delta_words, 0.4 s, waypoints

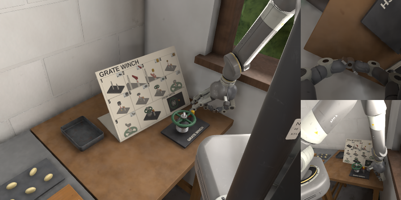R 310 692 853, -11 98 15, -98 -13 13, 13, tips 0 -21 157, 30 105 171, 0 15 159, -30 96 175. Base. Camera 726, 1 60 80, 100 -2 0

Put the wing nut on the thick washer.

R left 30 up 26 near 25 tipnear 2 cw 16 tipright 1 close 13t500514492i500490506m500479488r500499501 B500500500
